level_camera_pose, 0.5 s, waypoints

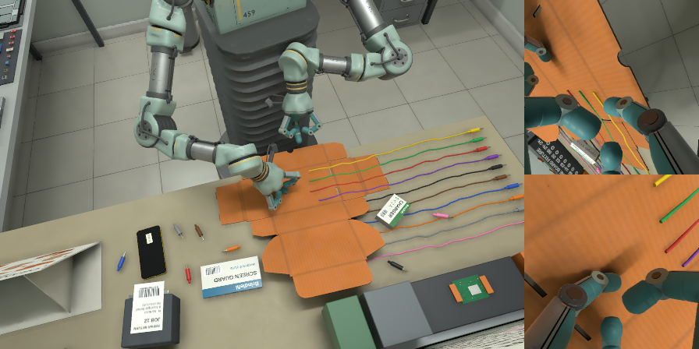R 7 929 463, 43 90 7, 63 -25 -73, 11, tips 0 2 145, 17 9 108, -17 9 108. L 56 881 618, 4 84 -54, -21 53 82, 9, tips 0 0 146, 17 -9 108, -16 -10 108. Base. Camera 944, -6 87 49, 100 7 0
R502732366543590507563475427011t500500500i500500500m500500500 L514720405504584446479553582009t500500500i500500500m500500500 B500500500

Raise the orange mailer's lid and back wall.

R501736367541591508564477427033t500464512i500501500 L518727381496581441479557579009i499500500m500500501
